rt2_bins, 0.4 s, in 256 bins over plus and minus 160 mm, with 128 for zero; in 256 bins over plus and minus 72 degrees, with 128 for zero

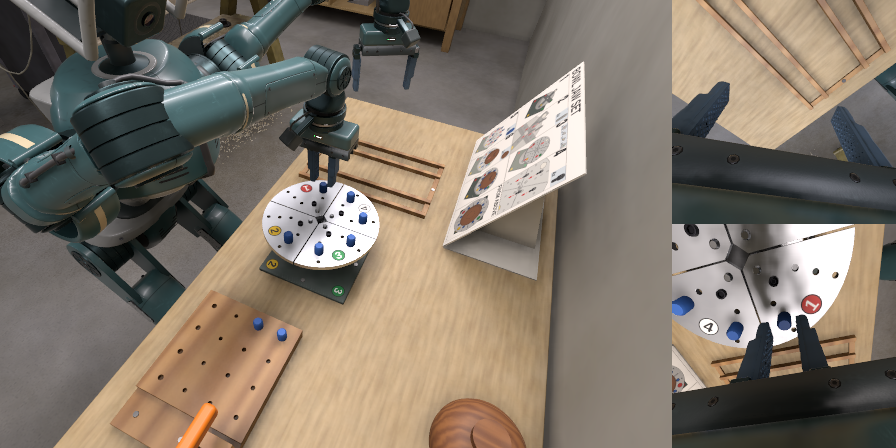R 370 68 143, 0 1 -100, -100 0 0, 25. L 380 349 203, 0 1 -100, -84 -54 -1, 106. Base. Camera 592 -429 617, -24 62 -75, 91 40 5

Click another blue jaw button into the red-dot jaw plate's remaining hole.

0 131 68 137 127 128 128 196 128 128 128 128 128 128 9 128 128 128
